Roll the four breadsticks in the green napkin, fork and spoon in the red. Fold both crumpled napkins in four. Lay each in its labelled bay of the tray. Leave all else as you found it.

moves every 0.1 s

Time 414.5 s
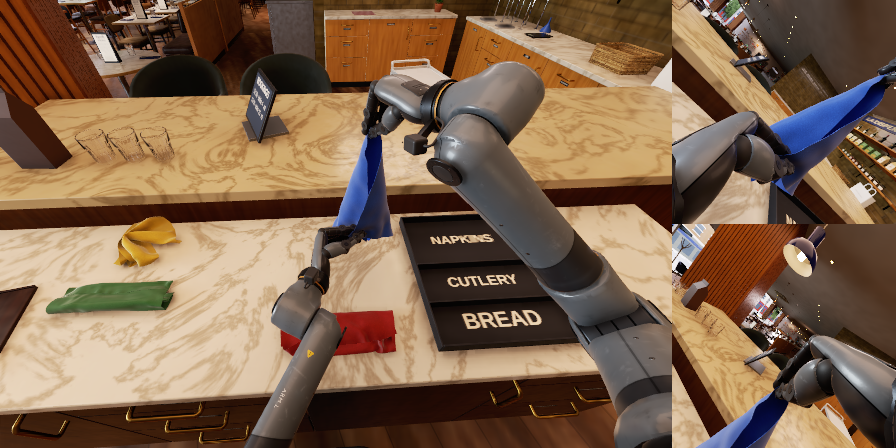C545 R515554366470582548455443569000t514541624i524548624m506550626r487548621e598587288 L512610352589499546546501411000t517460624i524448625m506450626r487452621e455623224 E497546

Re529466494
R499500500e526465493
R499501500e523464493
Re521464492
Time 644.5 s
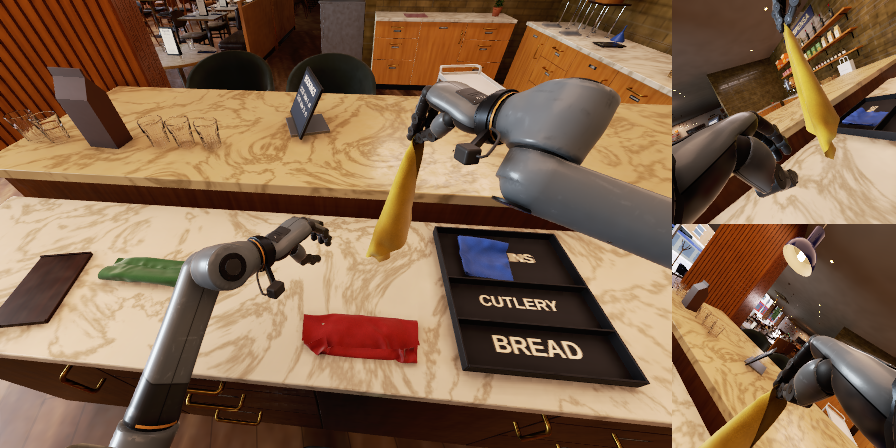C545 R535554362476582551466443575000t514541624i524548624m506550625r487548621e622553264 L491614343547584528460548422023t517473624i525434624m506433625r486433621e429622237 E506546

Re503476494
Re501477495
R500500499500501501500 L499500499500499499500t500503500i500497500m500497500r500497500
R500500500501503503500e500499499 L497500499501498498500
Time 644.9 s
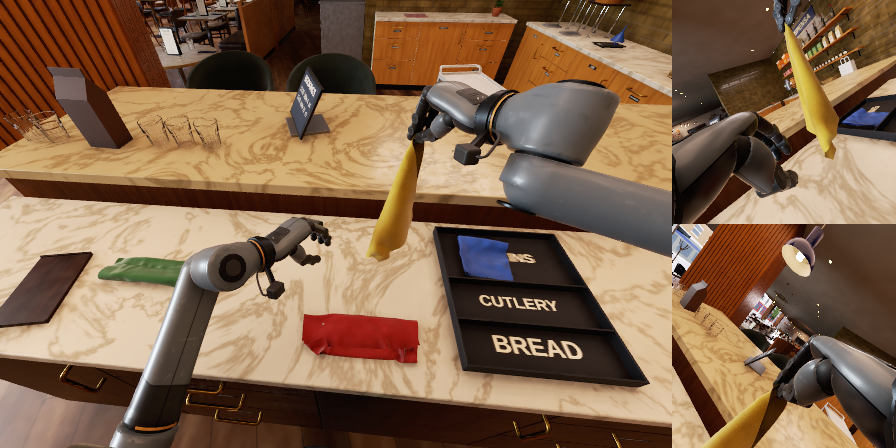C545 R535554362476582552468443575000t514541624i524548624m506550625r487548621e623545262 L490614343548583528462549421026t517475624i525432625m506432625r485431621e430622237 E506546

R500500500501507507500 L494500498501495496500i500497500
R500500499500510510500 L492501497501493493500
R500500499500511512500 L491501497502491492500
R499500499501512513500 L490500497502490491500
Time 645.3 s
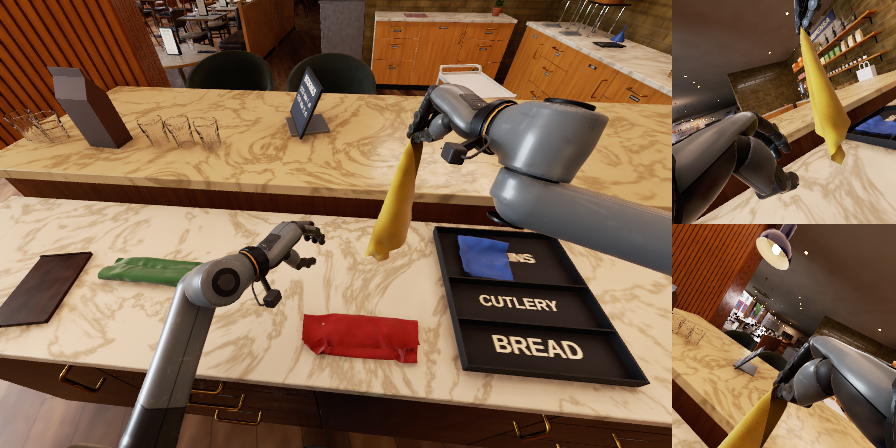C545 R535554362471578556488439578000t514541624i524548624m506549625r487548621e623549263 L487614343552577536476554419030t517476624i526430625m506430625r485430621e433622229 E506546

R498501499501513514500 L490501497502490491500
R497501500501513514500 L490501497502490491500
R497501500500513513500 L490501497502490492500
R497500500500513513500 L490501497502491492500
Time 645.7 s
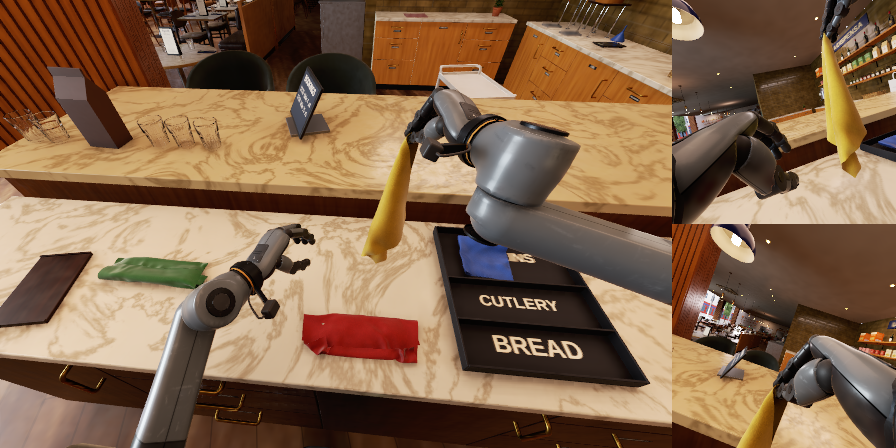C545 R533554362468571562516439578000t514541624i524548624m506549625r487548621e621559267 L482614342556569546495558419030t517476624i526430625m506430625r485430621e438621219 E506546

R496501499500512513500e490516513 L491501497502491491500
R495501499500512512500e488514515 L491502497502490491500
R495500500500512512500 L491501497502490492500
R495501500499512512500 L492501497502491492500
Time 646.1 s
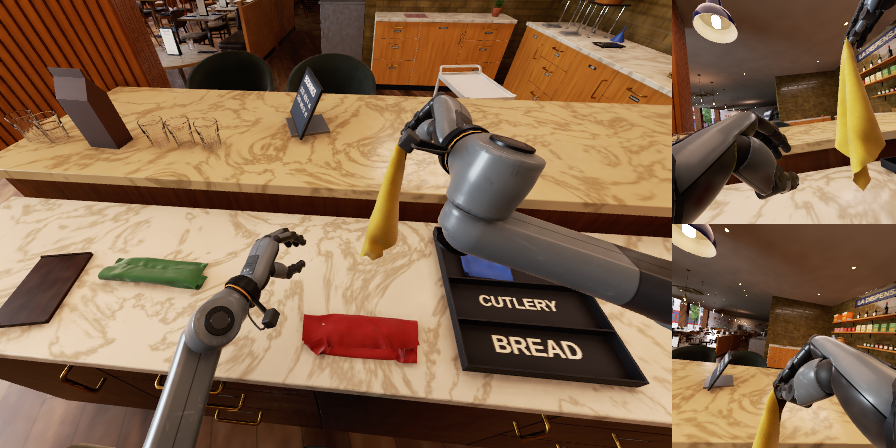C545 R532555362466565568541445573000t515541624i524548624m506548625r487548621e616566273 L478615341557560556515560421030t517476624i526430625m506430625r485430621e442619211 E506546

R494501500498511511500 L492501497502491492500
R494501500499511510500 L492501498501491493500
R493501500499511510500 L492501498501491493500
R493500500498510511500 L493501498502492493500
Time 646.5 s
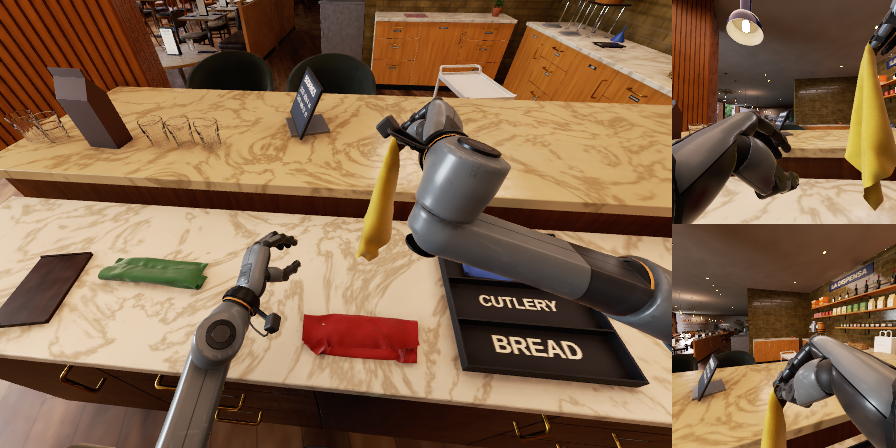C545 R529555362467562572558453567000t515541624i524548624m506548625r487548621e608572280 L475615340555554564530559425030t517476624i526430625m506430625r485430621e444617206 E506546

R493500500498510510500e482506517 L494501497501492493500
R493501501498510509500e482504516 L493500497501492493500
R493500501498510509500 L494500498501492494500
R492500500497509509500 L495500498501492494500
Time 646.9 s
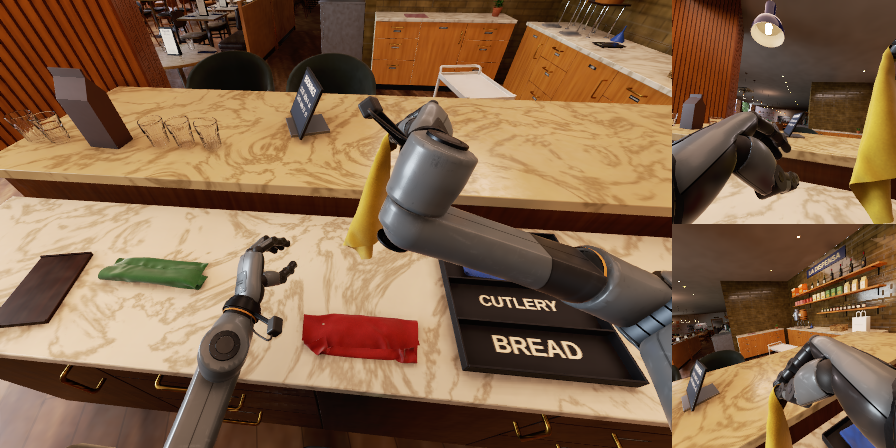C545 R527555363469559574574465558000t515541624i524548624m506548625r487548621e600575287 L472615339552547571544556430030t517476624i526430625m506430625r485430621e442615202 E506546

R491500500497509509500 L495500498501492494500e491498497
R492500501497509508500 L495500498501492495500e488499499
R492500501497508507500 L495501498500492495500e491499499
R492500501497508507500 L496501498500493495500e496499499
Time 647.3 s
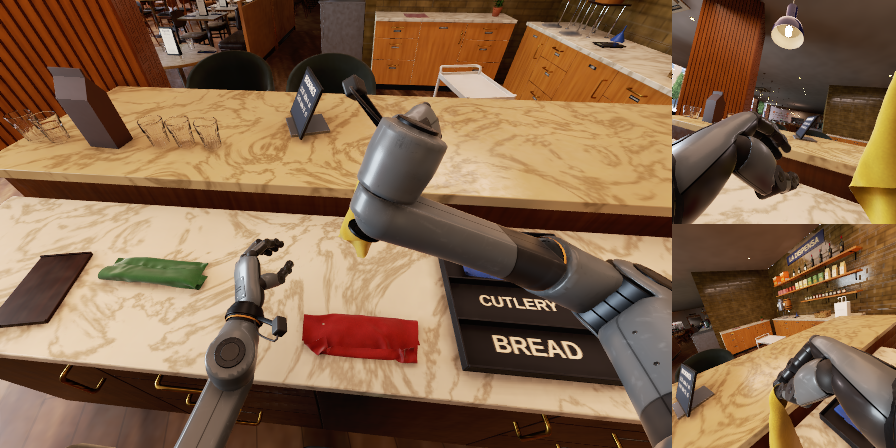C545 R523555363472559575585479548000t515541624i524548624m506547625r487548621e591576292 L470615338546542578558552438030t517476624i526430625m506430625r485430621e439614201 E506546

R492500500497508507500 L497501498500493495500e500499498
R491500500496507506500e483496511 L498500498500493496500
R487500501496505506500e495474513 L498500498500493496500e504500499
R487500501496504505500e510442514 L498500498500493496500
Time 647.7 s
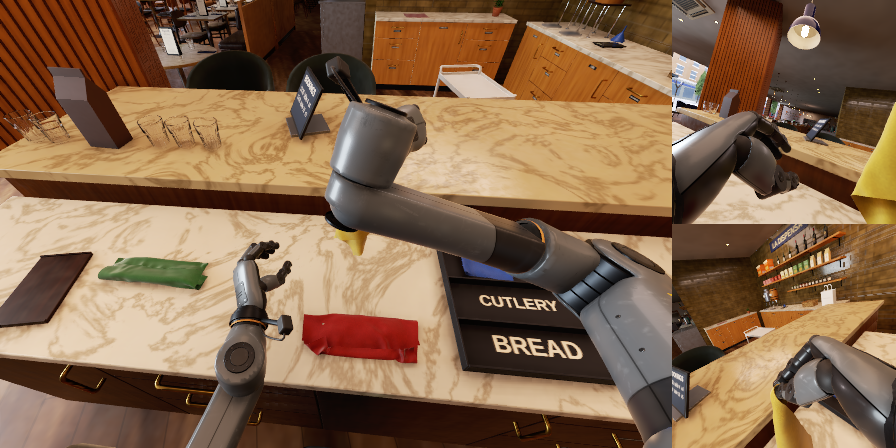C545 R517555363473561575591490541000t515541624i524549624m506547625r487548621e585572297 L468615338540539583568548444030t517476624i526430625m506430625r485430621e439614201 E506546

R495501501496506505500e513436510 L498499498500494497500e503500500
R498500501495507505500e502459506 L500499498499494497500e503500501
R494500500494505504500e494475506 L500499498499494498500
R490500501494504503500e491477506 L500500499499494498500e506501501
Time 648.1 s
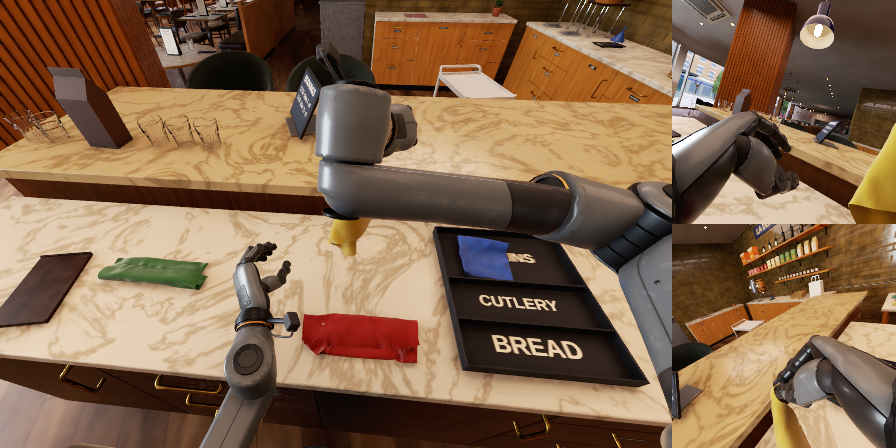C545 R515555363476564573594498533000t515541624i524549624m506547625r487548621e586552301 L467614337534539586574545450030t517476624i526430625m506430625r485430621e441614201 E506546

R491500502494504503500e491479505 L500500499499494498500e504501502
R490500502494504504500e490483505 L501500499498495498500e503501502
R489500501493503505500e490490505 L500500499498495498500
R489499502493502505500e488493505 L501500498499494498500e504501502
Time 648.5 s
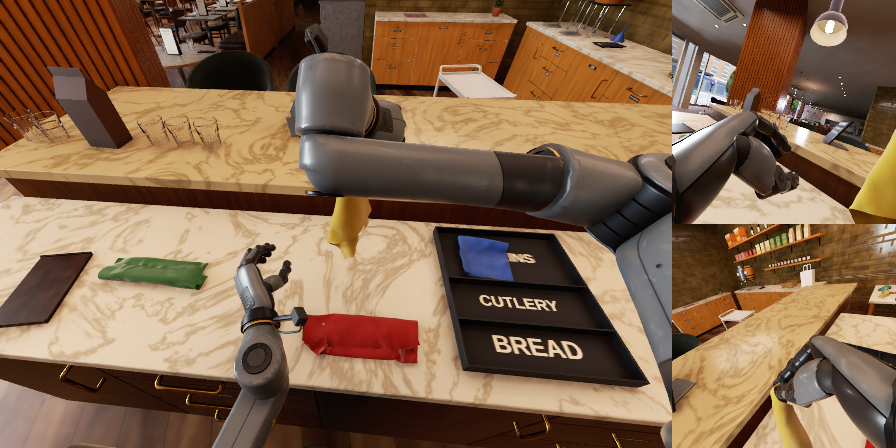C545 R511556364475570567596507528000t516541624i524549624m506547625r487548621e582545303 L468615336528540587580541456030t517476624i526430625m506430625r485430621e444614201 E506546

R489500503492502506500e488495504 L501501498499494498500e501502503
R487501503492502506500e488493504 L501500499499495498500e501502504
R486500503492502507500e488493504 L500500499498495498500e503502504
R486500503492502507500e487498504 L500500499498495498500
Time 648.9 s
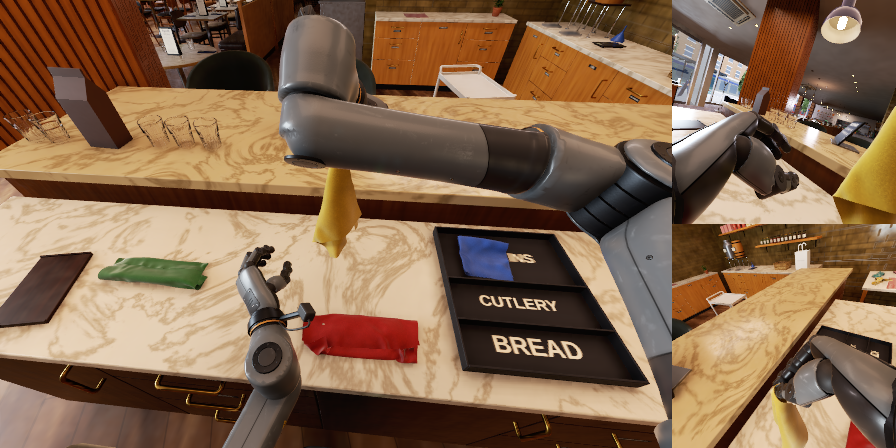C545 R505556365470575560595519523000t516541624i524549625m506547624r487548621e577543305 L468615336522541588584538461030t517476624i526430625m506430625r485430621e444615203 E506546

R486501504491501507500e487501504 L500501499499495498500e502502504
R486501504490501508500e487501504 L501501499499495498500e499503505
R485501505490500508500e488497503 L501501499498496498500e500503505
R484501505490500509500e490492502 L500501499498496498500e502503505
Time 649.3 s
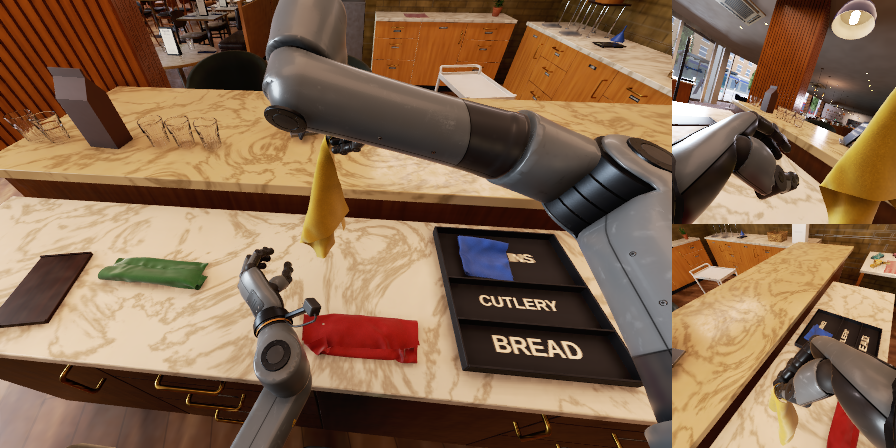C545 R498557367462579548592533519000t516541624i524550625m506547624r487548621e571542306 L468616335518542589588534466030t517476624i526430625m506430625r485430621e445616204 E506546

R484501505490500509500e489491502 L500501499499495499500e501503505
R484500505490500509500e489492502 L501501499499495499500e501502506
R484501505490500509500e489490501 L501500499498496498500e501502505
R483502505489500510500e488492501 L500501499498496498500e500503505
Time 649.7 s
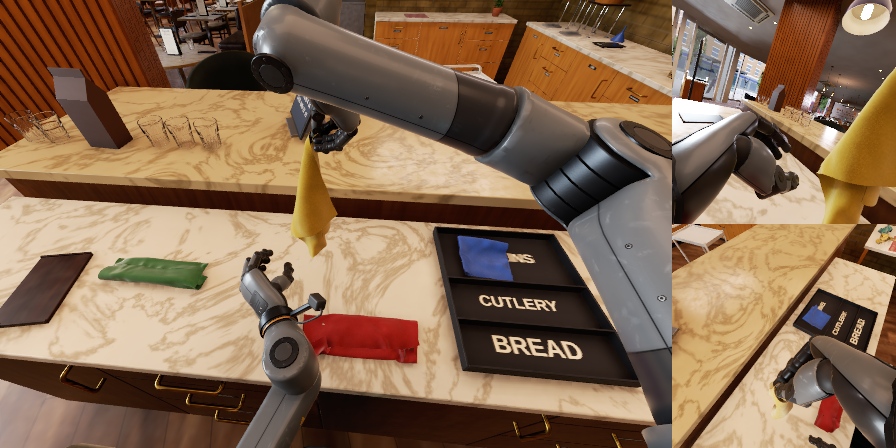C545 R491558368453580538588546513000t516541624i524550625m506546624r487548621e566538307 L468616335513544589590532471030t517476624i526430625m506430625r485430621e445617207 E506546

R482502505489500510500e485497502 L500501499499496498500
R482501506489499510500 L500501500498497499500e500503506
R482502506488499510500 L500501500498497499500e498504507
R482502506488499509500 L500501499498497499500e499503507
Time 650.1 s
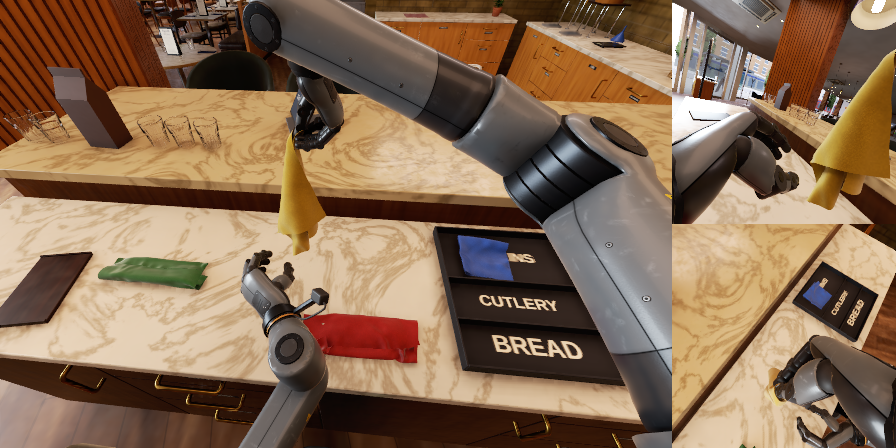C545 R482558370439577521579561503000t516542624i524550625m506547624r487548621e558538307 L467617335509546588593529476030t517476624i526430625m506430625r485430621e445618209 E506546

R482502506489499509500 L501501499498497498500e500502506
R483502505490500509500 L501501499499497498500e499502507
R485501504491500508500 L500501500499498499500e497502507
R489501503493499506500 L500500500499498499500e496502506
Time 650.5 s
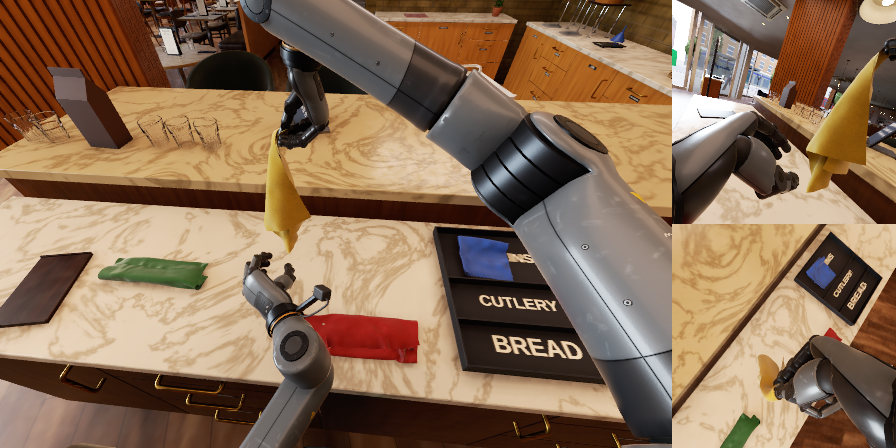C545 R474559372430571509571570494000t516542624i524550625m506547624r487548621e549537307 L468617335507547588594526479030t517476624i526430625m506430625r485430621e444619212 E506546

R494501502496499503500 L500500500e497502505
R498500501 Le498501502
hold
hold
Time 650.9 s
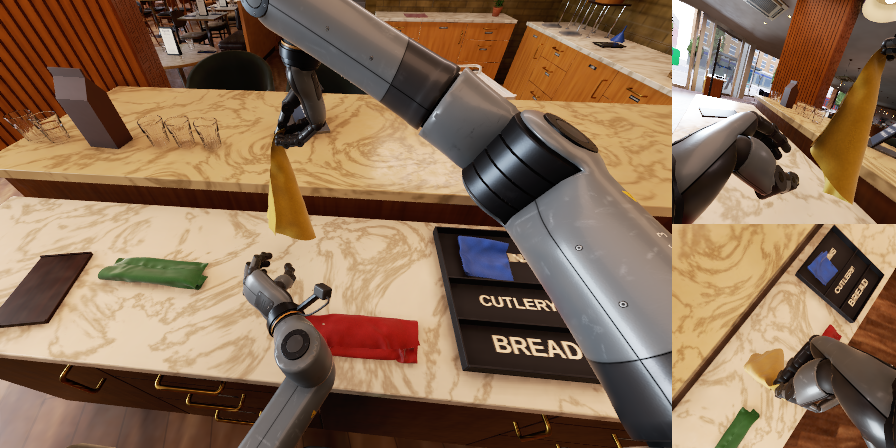C545 R473559372429570507570571493000t516542624i524550625m506547624r487548621e547537307 L468617335506548588594526479030t517476624i526430625m506430625r485430621e443620213 E506546

hold
hold
hold
hold
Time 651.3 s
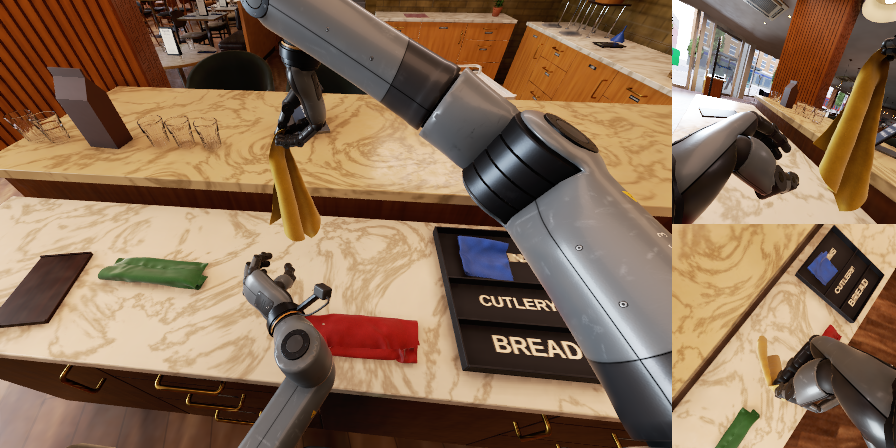C545 R473559372429570507570571493000t516542624i524550625m506547624r487548621e547537307 L468617335506548588594526479030t517476624i526430625m506430625r485430621e444620213 E506546

hold
hold
hold
hold
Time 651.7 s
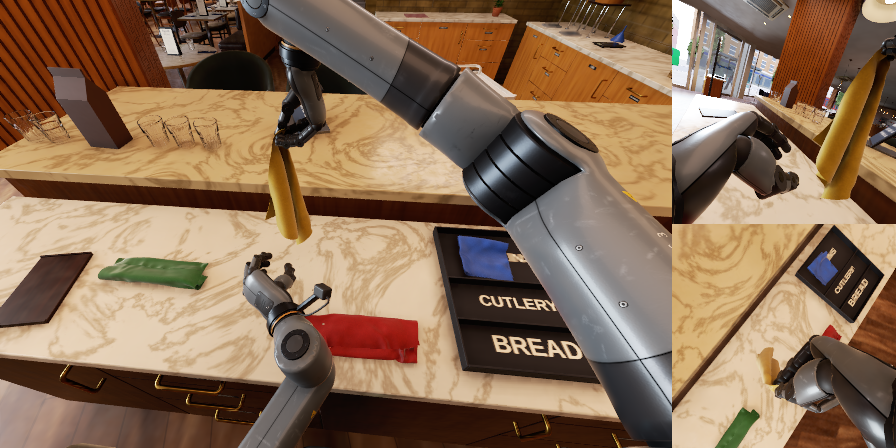C545 R473559372429570507570571493000t516542624i524550625m506547624r487548621e547537307 L468617335506548588594526479030t517476624i526430625m506430625r485430621e443620213 E506546

hold
hold
hold
hold
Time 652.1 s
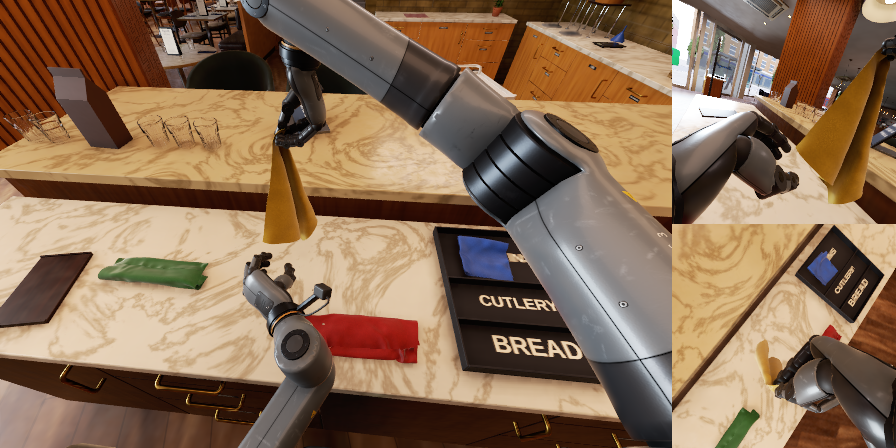C545 R473559372429570507570571493000t516542624i524550625m506547624r487548621e547537307 L468617335506548588594526479030t517476624i526430625m506430625r485430621e443620213 E506546

hold
hold
hold
hold
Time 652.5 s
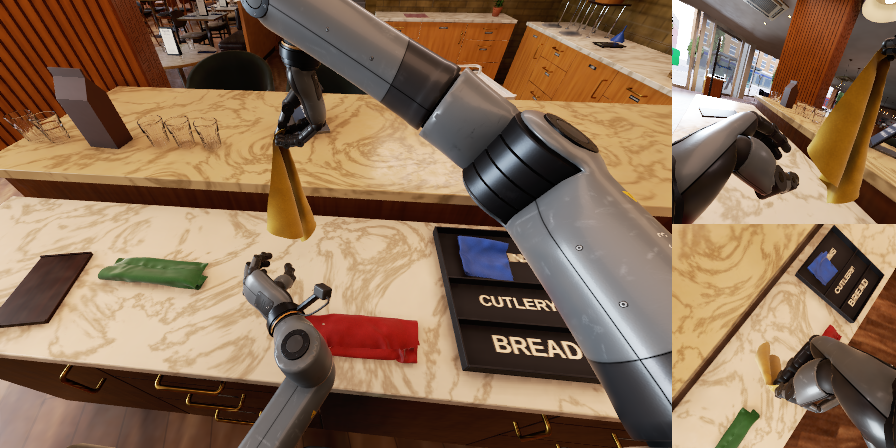C545 R473559372429570507570571493000t516542624i524550625m506547624r487548621e547537307 L468617335506548588594526479030t517476624i526430625m506430625r485430621e443620213 E506546

hold
hold
hold
hold
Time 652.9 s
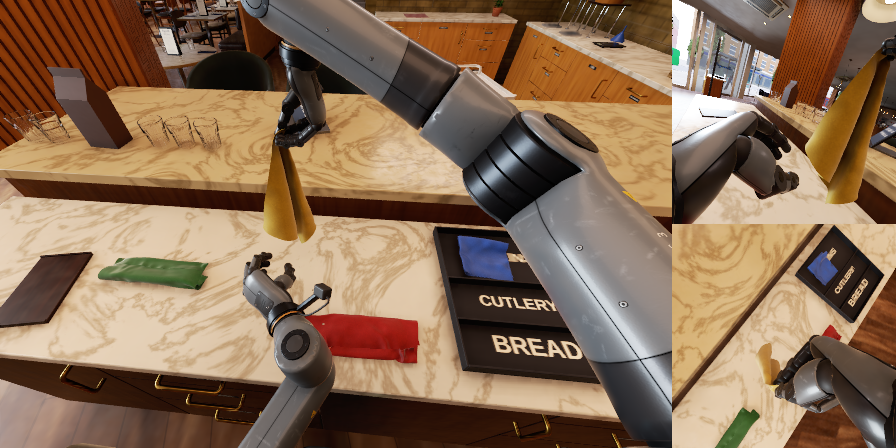C545 R473559372429570507570571493000t516542624i524550625m506547624r487548621e547537307 L468617335506548588594526479030t517476624i526430625m506430625r485430621e443620213 E506546

hold
hold
hold
hold
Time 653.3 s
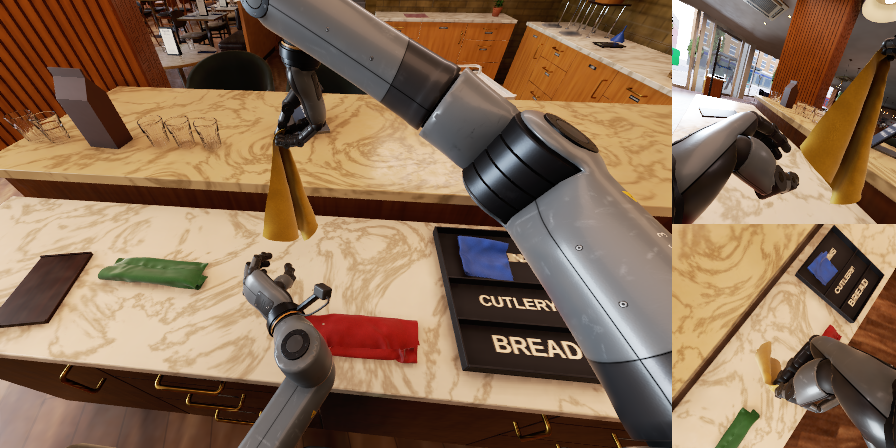C545 R473559372429570507570571493000t516542624i524550625m506547624r487548621e547537307 L468617335506548588594526479030t517476624i526430625m506430625r485430621e443620213 E506546

hold
hold
hold
hold
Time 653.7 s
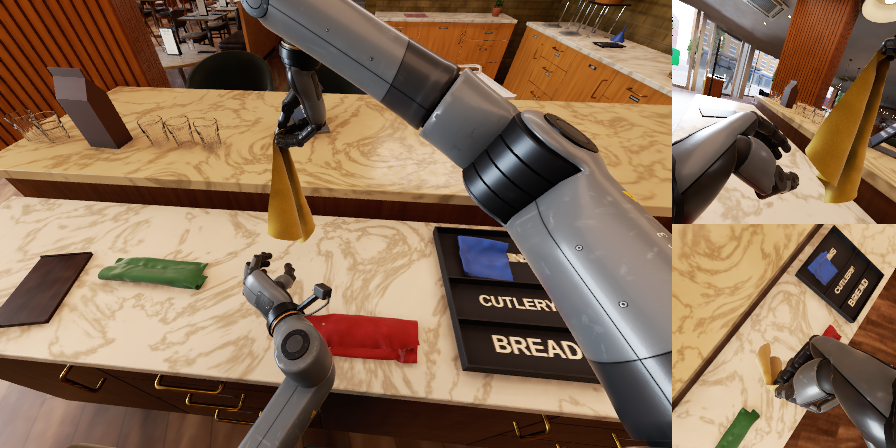C545 R473559372429570507570571493000t516542624i524550625m506547624r487548621e547537307 L468617335506548588594526479030t517476624i526430625m506430625r485430621e443620213 E506546

hold
hold
hold
hold
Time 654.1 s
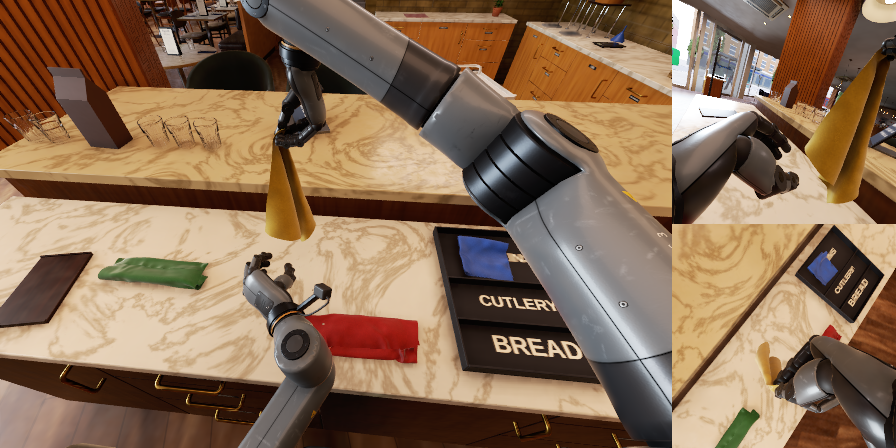C545 R473559372429570507570571493000t516542624i524550625m506547624r487548621e547537307 L468617335506548588594526479030t517476624i526430625m506430625r485430621e443620213 E506546

hold
hold
hold
hold
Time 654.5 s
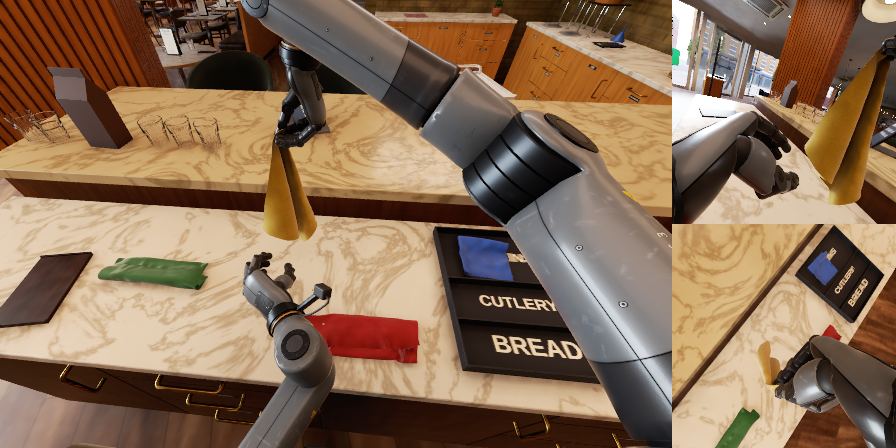C545 R473559372429570507570571493000t516542624i524550625m506547624r487548621e547537307 L468617335506548588594526479030t517476624i526430625m506430625r485430621e443620213 E506546

hold
hold
hold
hold
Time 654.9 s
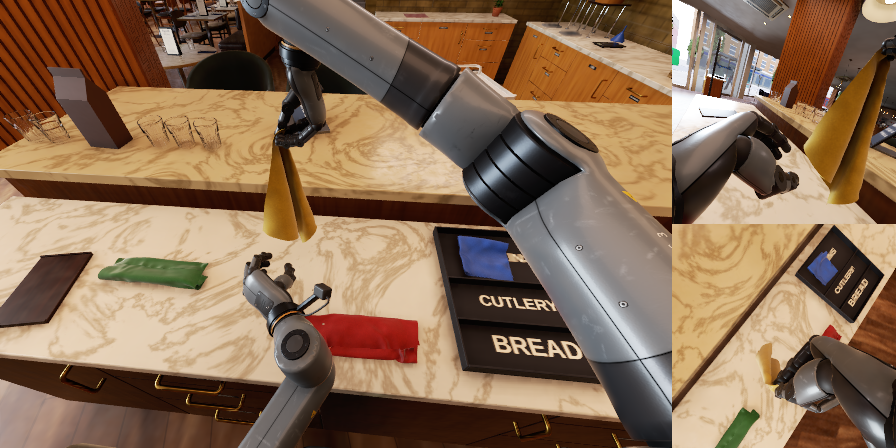C545 R473559372429570507570571493000t516542624i524550625m506547624r487548621e547537307 L468617335506548588594526479030t517476624i526430625m506430625r485430621e443620213 E506546

hold
hold
hold
hold
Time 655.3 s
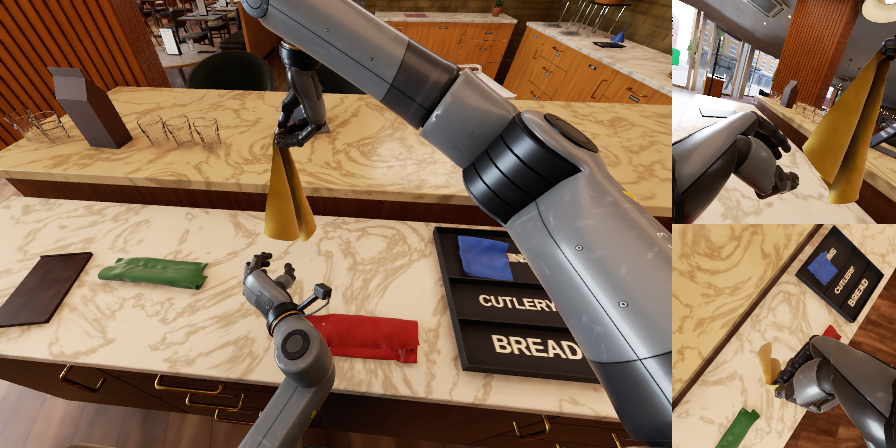C545 R473559372429570507570571493000t516542624i524550625m506547624r487548621e547537307 L468617335506548588594526479030t517476624i526430625m506430625r485430621e443620213 E506546

hold
hold
hold
hold
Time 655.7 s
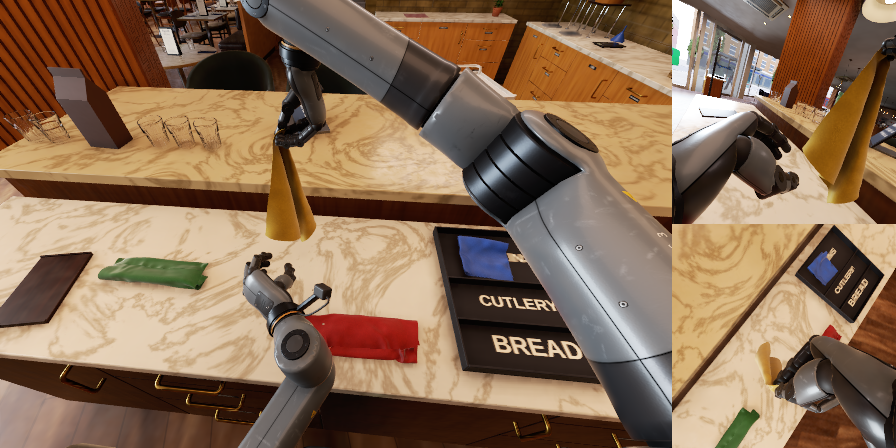C545 R473559372429570507570571493000t516542624i524550625m506547624r487548621e547537307 L468617335506548588594526479030t517476624i526430625m506430625r485430621e443620213 E506546

hold
hold
hold
hold
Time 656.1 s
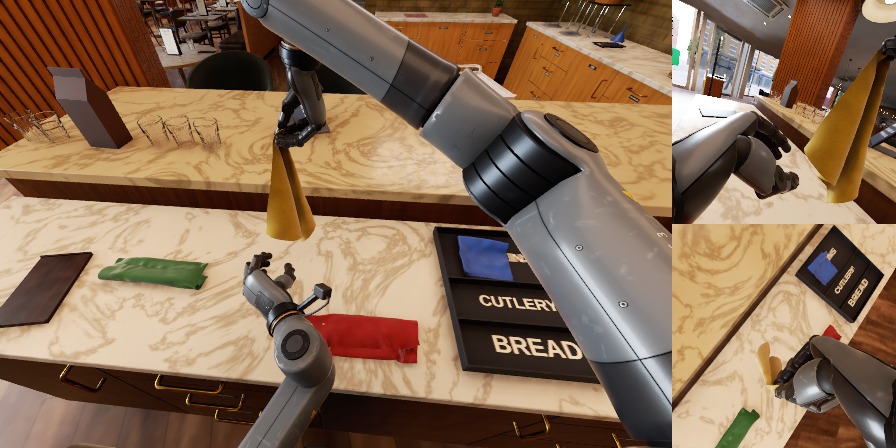C545 R473559372429570507570571493000t516542624i524550625m506547624r487548621e547537307 L468617335506548588594526479030t517476624i526430625m506430625r485430621e443620213 E506546

hold
hold
hold
hold
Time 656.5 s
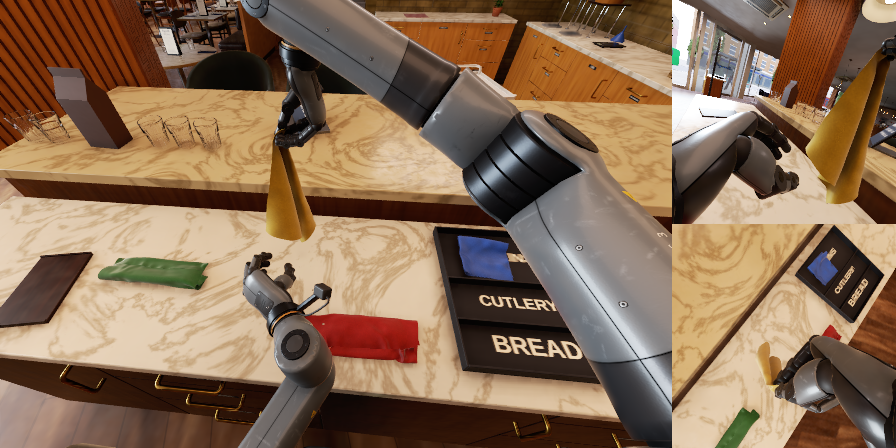C545 R473559372429570507570571493000t516542624i524550625m506547624r487548621e547537307 L468617335506548588594526479030t517476624i526430625m506430625r485430621e443620213 E506546

hold
hold
hold
hold
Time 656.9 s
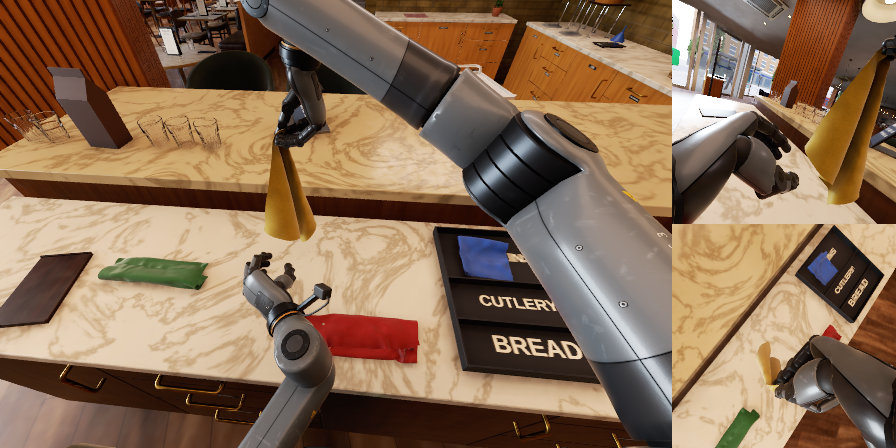C545 R473559372429570507570571493000t516542624i524550625m506547624r487548621e547537307 L468617335506548588594526479030t517476624i526430625m506430625r485430621e443620213 E506546

hold
hold
hold
hold
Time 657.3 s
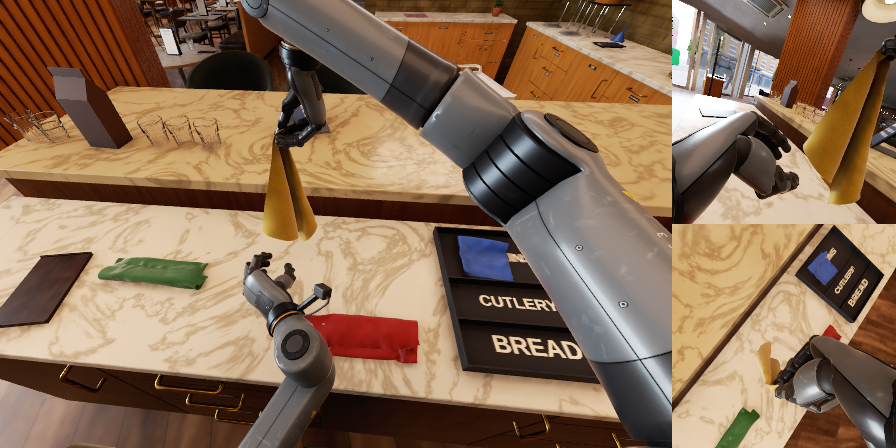C545 R473559372429570507570571493000t516542624i524550625m506547624r487548621e547537307 L468617335506548588594526479030t517476624i526430625m506430625r485430621e443620213 E506546

hold
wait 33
R501500500 L499499499500502500500t500497500r500502500e492500501
R503500499 L498499498500504500500t500493499i500502500m500502500e485500501
R505500499499499501500 L497499498500506500500t500499500e482498499
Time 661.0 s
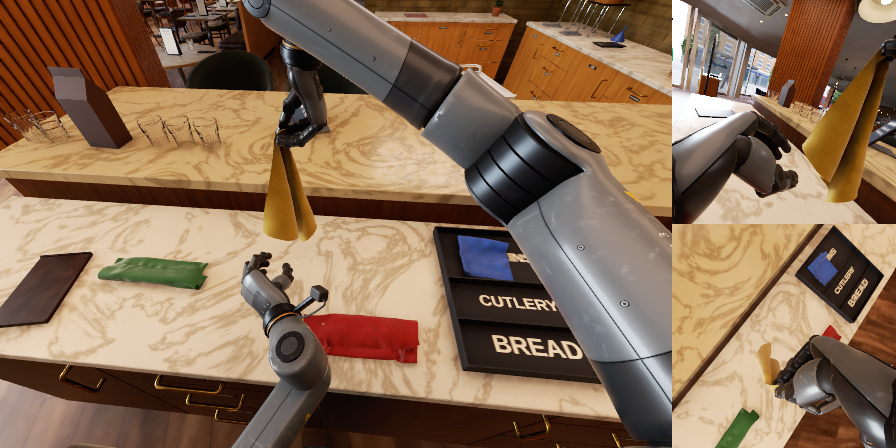C545 R474559372429570507570571493000t516542624i524550625m506547624r487548621e547537307 L467617334510548587594526476025t517472624i526431625m506431625r485431621e440620213 E506546

R507500499 L497499498501507500500
R509500500500498500500 L497498498501508500500
R510500499 L497498498501509500500
R510500499500498500500 L496498498501510500500
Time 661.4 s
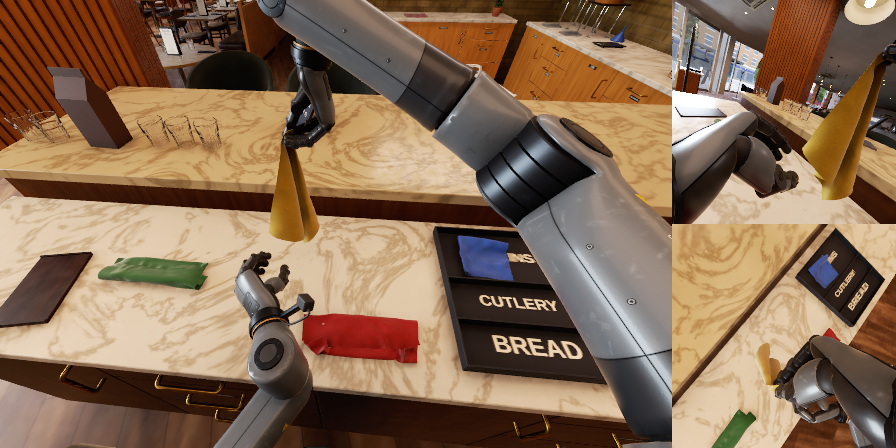C545 R477559372429570505570571495000t516542624i524550625m506547624r487548621e551538307 L466616333519547586590526466026t517474624i525432625m506432625r486432621e432618211 E506546

R509500500499498500500 L496498498502510500500
R509499500499498500500 L497499499502509499500
R509499499500498500500 L497499499501509499500
R509500499500497500500e511498499 L497499499501509500500
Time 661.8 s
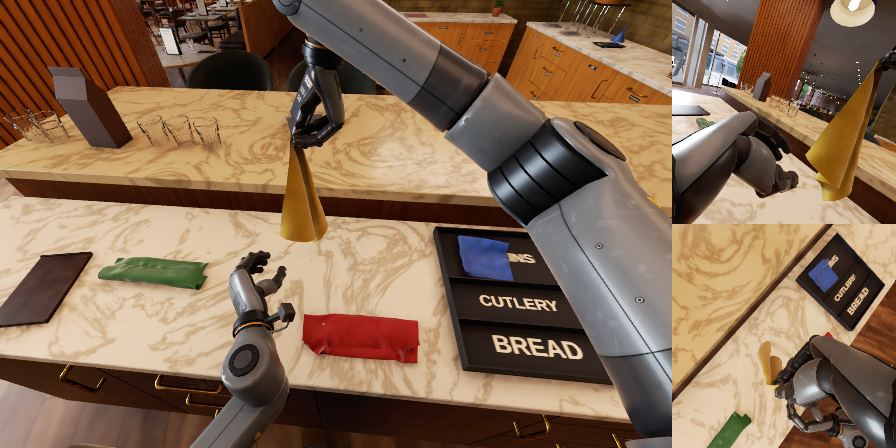C545 R482559371429570503570571497000t516542624i524550625m506547624r487548621e555539308 L465616333533544583584526452026t517475624i525432625m506432625r486432621e423614208 E506546

R510500499500497500500e511496499 L498498499501509500500
R510500499500497500500e511496499 L498499499501509500500
R509500499499497500500e508497499 L498499500501509499500
R508500500499497500500e506499499 L499499500501509499500
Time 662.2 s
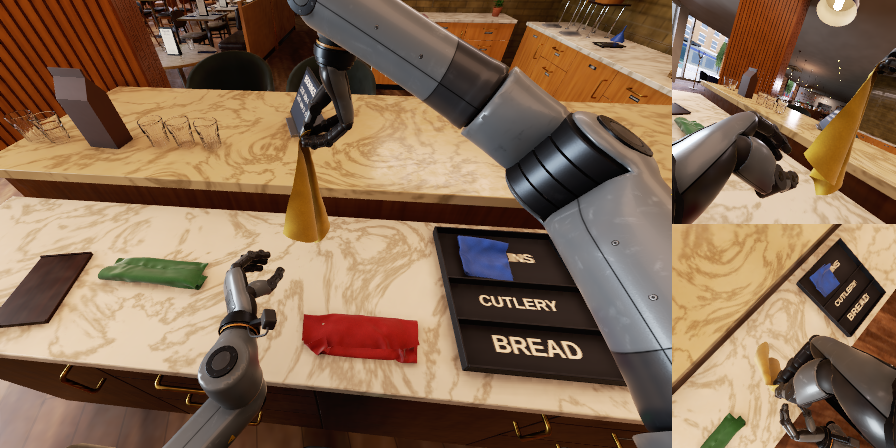C545 R485559371429570500570571500000t516542624i524550625m506547624r487548621e559537307 L465615332543543579578526443026t517475624i525432625m506432625r486432621e414610208 E506546

R508500500500497500500e509499498 L498499500501509499500
R509500500500497500500e508499499 L498499500501509500500
R509500499500497500500e508496499 L499499500501508500500
R509500499500497500500e509495498 L500499500501508499500
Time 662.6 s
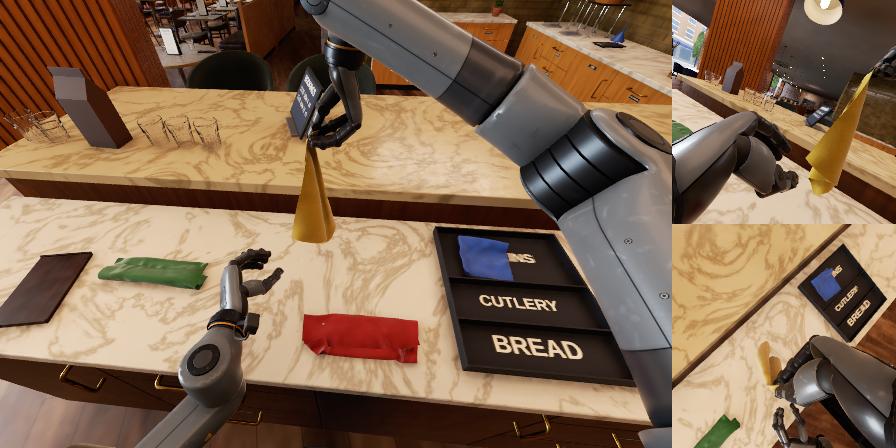C545 R490559371429570497570571503000t516542624i524550625m506547624r487548621e562536307 L465615332555541573569527433026t517475624i525432625m506432625r486432621e407605208 E506546

R509499499500497500500e509495498 L499499501501509499500
R509500500499497500500 L499500501501509499500
R508500500499497500500 L499500501501508499500e497496497
R508500499500496500500 L499501501501508499500
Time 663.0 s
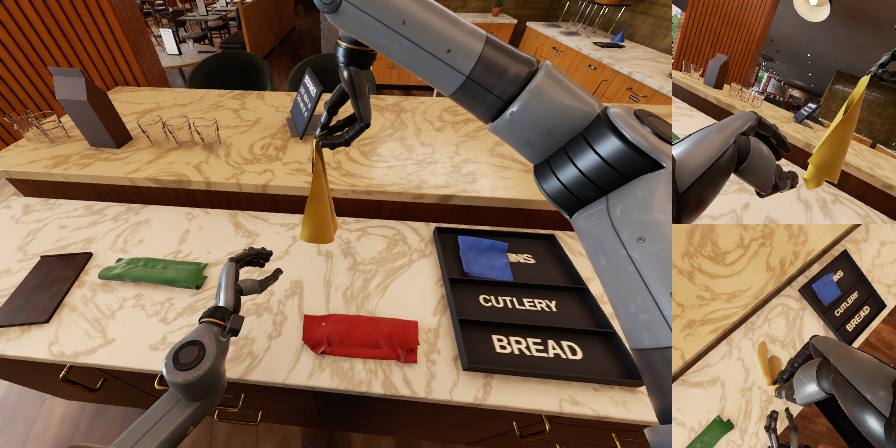C545 R493559371429570493570571506000t516542624i524550625m506547624r487548621e565535306 L465615332564539566560527425026t517475624i525432625m506432625r486432621e403602208 E506546

R508499499500496500500 L500500501501508499500e505501494
R509500499500497500500 L501500501501508498500
R509500499500496500500 L501500502501508498500e511506495
R508500500500496500500 L501501503500508498500
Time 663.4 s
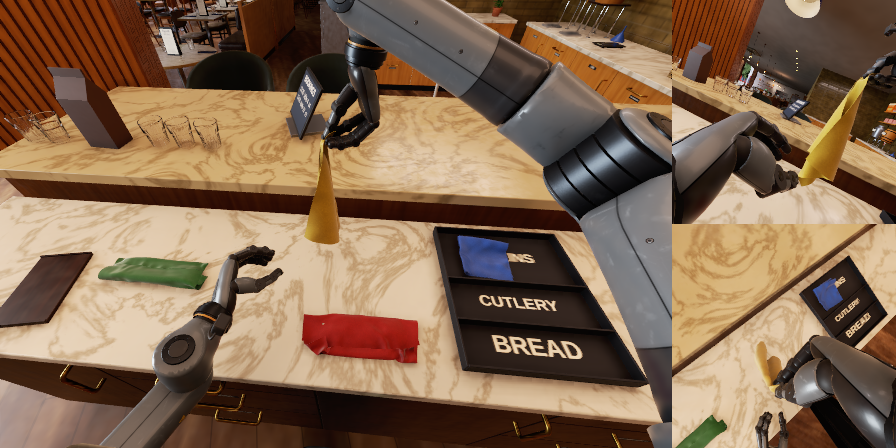C545 R497559370429570489569571511000t516542624i524550625m506547624r487548621e568536306 L465615333573536558551527418026t517475624i525432625m506432625r486432621e406604206 E506546

R508500500500496500500 L502501504500508498500
R508500499500496500500 L503501504500508497500
R508500499500496500500 L503500504500508496500e508508504
R508500499500496500500e505497498 L504500504499508497500e499504509
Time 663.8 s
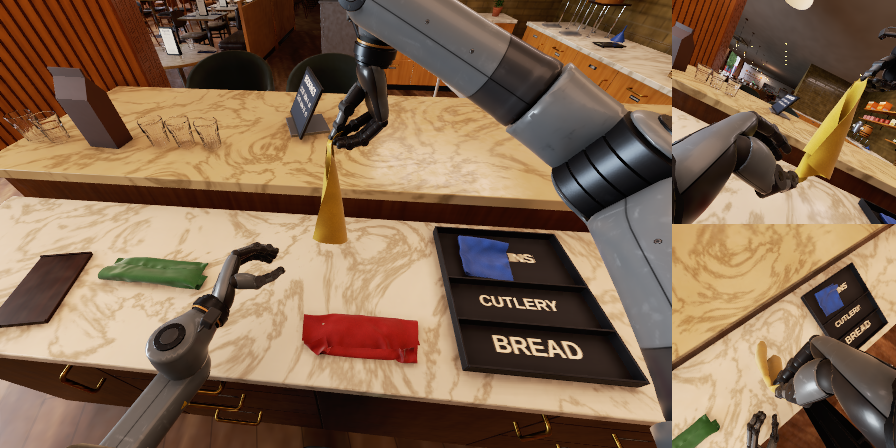C545 R500559370430570485568571515000t516542624i524550625m506547624r487548621e570536306 L467615334581533548542524413026t517475624i525432625m506432625r486432621e411607207 E506546

R508500499499495500500e506494498 L505500505499508497500e496503512
R507499499499495500500e506493498 L504501506499508496500e496504513
R507500500500495500500e505495498 L505501507500508496500e495504514
R508500499500495500500e505497498 L506501507499507496500e496504515
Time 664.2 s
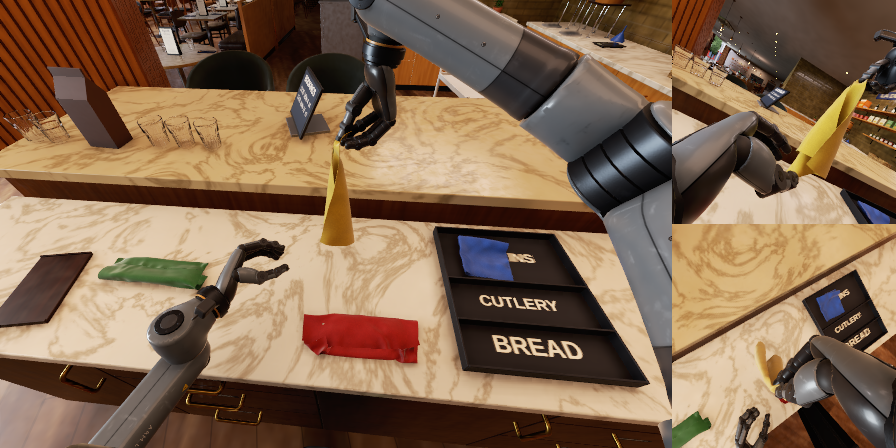C545 R504559370431570480567571520000t515542624i524550625m506547625r487548621e573534305 L469615337588528538532522408026t517475624i525432625m506432625r486432621e409609212 E506546

R508499499500495500500 L507500507499507496500e497504515
R508500499500495500500 L507500507499507496500
R508500499500495500500 L507500507499508495500
R507500499500495500500 L507500508499508495500
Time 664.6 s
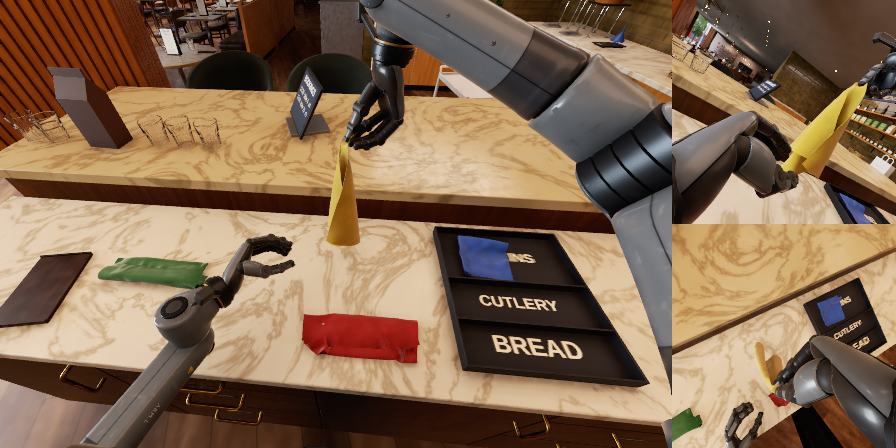C545 R507559369433570475566571524000t515542624i524550625m506547625r487548621e574534304 L472615339593523528524518405026t517475624i525432625m506432625r486432621e408611219 E506546

R507500499500495500500 L507501508499507495500
R507500499500495500500 L507501507498507496500
R506499499500496500500 L506500507498506496500
R504499499499497500500 L505500505499505497500
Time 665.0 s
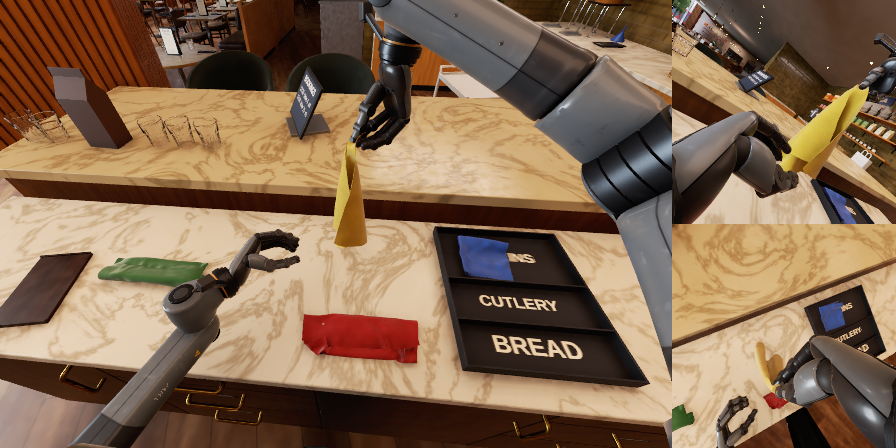C545 R510559369435570471564571529000t515542624i524550625m506548625r487548621e576534304 L475615343597516517514515402026t517475624i525432625m506432625r486432621e407612226 E506546

R503500499499497500500e501496499 L504500503500503498500
Re501496499 L502500502500501499500
hold
hold
